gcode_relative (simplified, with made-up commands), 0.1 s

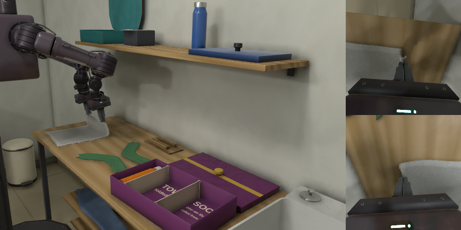R 454 -41 95, 16 0 -99, -99 2 -16, 3. L 457 138 94, 15 -1 -99, 99 -2 15, 3. Base. Camera -304 -1539 607, 62 73 -28, 77 -64 2

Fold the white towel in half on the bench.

T1 G91 G1 X-21.8 Y0.7 Z3.7 A0.1 B0.6 C0.0 S0.1
T2 G91 G1 X-21.0 Y0.4 Z4.0 A-0.1 B0.6 C0.0 S0.0
